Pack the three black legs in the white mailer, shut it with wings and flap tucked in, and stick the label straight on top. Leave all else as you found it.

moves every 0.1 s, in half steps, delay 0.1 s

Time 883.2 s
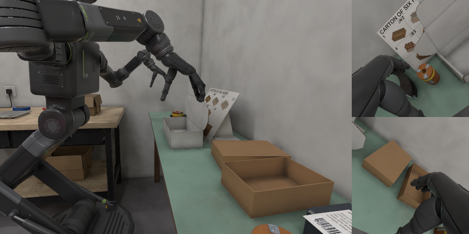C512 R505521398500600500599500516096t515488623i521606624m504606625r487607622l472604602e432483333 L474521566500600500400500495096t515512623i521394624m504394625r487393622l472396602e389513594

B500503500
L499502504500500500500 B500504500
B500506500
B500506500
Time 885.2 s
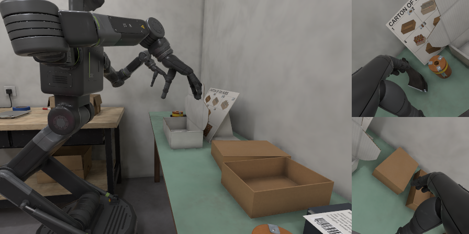C512 R505521416500600500599500516096t515488623i521606624m504606625r487607622l472604602e432483351 L473521584500600500400500495096t515512623i521394624m504394625r487393622l472396602e389513612

B500511500
B501510500
B501509500
B500508500
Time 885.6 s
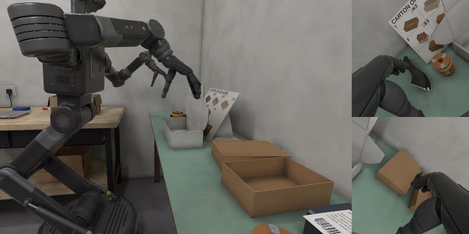C512 R505520420500600500599500516096t515488623i521606624m504606625r487607622l472604602e432483355 L473521588500600500400500495096t515512623i521394624m504394625r487393622l472396602e389513616

B500508500
B500507501
B500506501
B500505500
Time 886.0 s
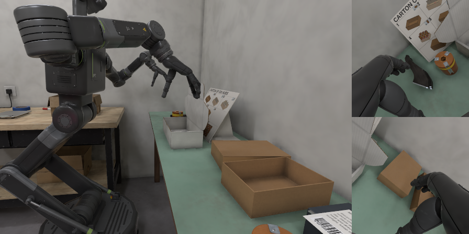C512 R505521423500600500599500516096t515488623i521606624m504606625r487607622l472604602e432483358 L473521591500600500400500495096t515512623i521394624m504394625r487393622l472396602e388513619

B500505500
B500504500
hold
B500502500
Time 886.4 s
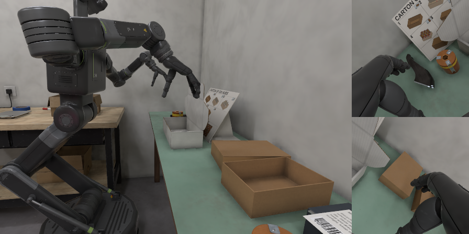C512 R505521425500600500599500516096t515488623i521606624m504606625r487607622l472604602e432483359 L473521593500600500400500495096t515512623i521394624m504394625r487393622l472396602e388513621

hold
hold
hold
hold
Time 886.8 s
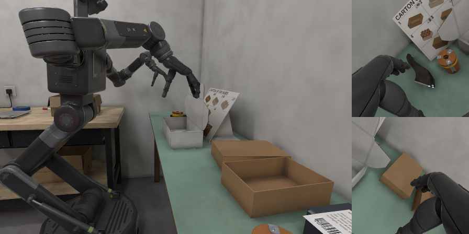C512 R505521425500600500599500516096t515488623i521606624m504606625r487607622l472604602e432483360 L473521593500600500400500495096t515512623i521394624m504394625r487393622l472396602e388513621

hold
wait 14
Rt500502501i500498501m500497500r500497500l500498501 L529526507501524498500t500498501i500502501m500503500r500503500l500502501
Rt500508501i500492501m500492500r500492500l500494503 L557556515504546498500t500492501i500508501m500508500r500509500l500506503
Rt500511501i500489501m500488500r500488500l500492504 L575574520505560496500t500495501i500506501m500501500r500506500l500504502
